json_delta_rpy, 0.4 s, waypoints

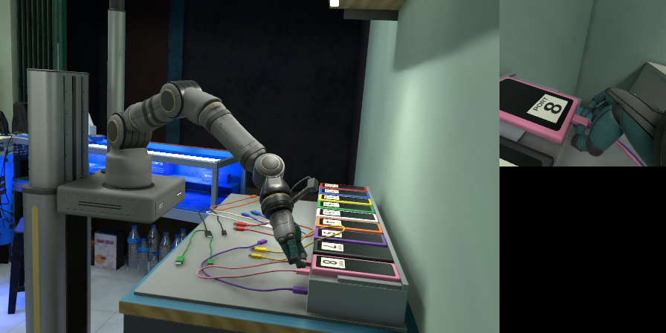R 598 -397 923, 52 -7 -85, -12 -99 0, 6, tips 12 26 90, 15 51 93, 5 38 53. Base. Camera 618 -1233 1250, -16 97 -17, 98 17 6

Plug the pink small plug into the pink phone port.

{"arm": {"position": {"x": -17.2, "y": 1.1, "z": 0.9}, "rotation": {"roll": 0.4, "pitch": 1.3, "yaw": 7.0}, "grip": 0.11, "thumb": {"thumb_x": 1.4, "thumb_y": -1.4, "thumb_z": 0.0}, "index": {"index_x": -0.3, "index_y": 3.8, "index_z": -1.3}, "middle": {"middle_x": 0.0, "middle_y": -1.2, "middle_z": 6.3}}, "base": {"forward": -0.2, "left": 0.0, "turn_left": 0.0}}
